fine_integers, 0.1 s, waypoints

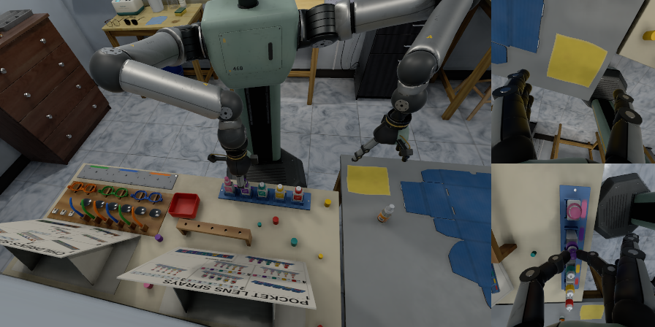R 466 -60 877, -6 1 -100, -99 8 6, 6, tips 0 -12 143, 23 84 143, 0 11 146, -23 78 145. L 419 393 890, -1 0 -100, 4 -100 0, 126, tips 0 76 145, 23 -74 147, 0 -74 147, -23 -74 147. Base. Camera 916 24 1557, -60 -9 -79, 1 99 -12
46609,-5983,87748,21013,-22828,-653,579,0,-1249,14295,2303,8397,14312,0,1100,14595,-2303,7795,14542,41855,39295,88991,-31370,-705,94,12610,0,7574,14486,2303,-7404,14655,0,-7405,14655,-2303,-7405,14655,0,0,0

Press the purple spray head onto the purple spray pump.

46629,-6034,87367,21052,-22871,-510,0,0,-1364,14301,2303,8337,14296,0,1104,14702,-2303,7867,14456,41806,39308,88951,-31397,-703,24,12610,0,7574,14486,2303,-7405,14655,0,-7405,14655,-2303,-7405,14655,67,11,-3
